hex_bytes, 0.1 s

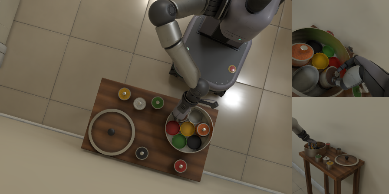R 147 1326 73, 5 100 -5, -67 0 -74, 11, tips 13 23 104, 12 56 105, 5 38 53, -8 35 47. Base. Camera 1388, 0 99 11, 100 0 0

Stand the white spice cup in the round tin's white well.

7A783A76C7F87D9897DCE8017F08008008008008007E680D8007F381A800800800
